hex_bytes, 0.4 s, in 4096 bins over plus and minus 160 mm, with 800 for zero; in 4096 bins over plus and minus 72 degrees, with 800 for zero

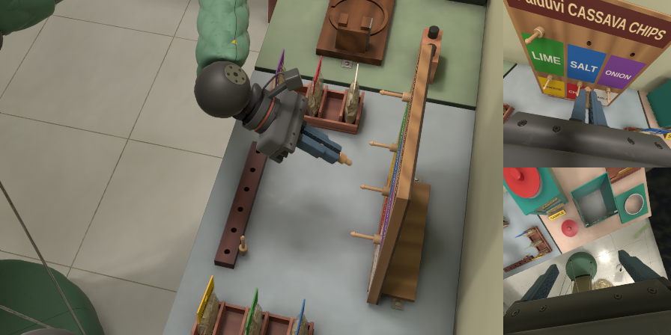R -149 723 172, 0 100 0, -43 0 -90, 110. L 125 959 714, 84 50 -21, -25 0 -97, 7. Base. Camera 1950, 0 81 58, 100 1 0

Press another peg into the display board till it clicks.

8027FC800800800800000A7974A8E38009E2801FFF800800800
